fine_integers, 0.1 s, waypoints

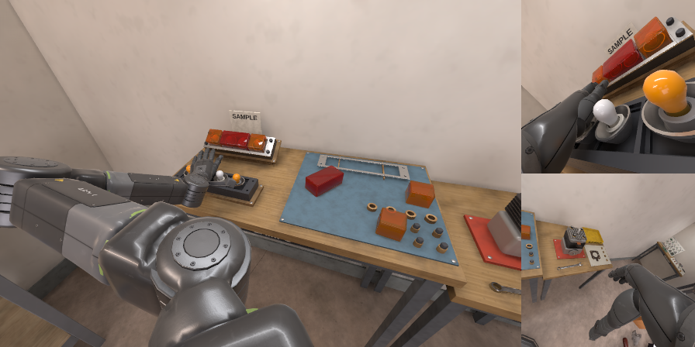R 431 -57 338, 0 0 -100, 100 0 0, 96, tips 15 -12 123, 21 106 124, 4 106 125, -13 107 122, -28 104 102. L 89 742 7, 16 53 -84, -23 -80 -55, 29, tips 56 -104 74, 26 -143 97, 4 -153 102, -17 -145 97, -39 -120 89. Base. Head 69 36. Camera 62 84 485, 25 76 -61, 93 -36 -7
43061,-5713,33776,22214,22190,-43,9600,1495,-1203,12307,2111,10564,12424,395,10632,12533,-1254,10667,12163,-2815,10435,10223,8898,74240,743,-25407,3547,-1149,2916,5578,-10405,7414,2630,-14303,9651,447,-15338,10189,-1738,-14464,9743,-3918,-12034,8854,0,0,0,12006,6211

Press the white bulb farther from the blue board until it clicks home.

43070,-5892,33755,22228,22209,-17,9600,1492,-1201,12307,2112,10562,12425,393,10631,12533,-1256,10666,12164,-2816,10434,10224,8696,74384,-867,-25451,3397,-1091,2917,5550,-10417,7412,2624,-14305,9646,398,-15298,10178,-1738,-14466,9739,-3941,-12312,8588,-3,-1,6,11937,6216
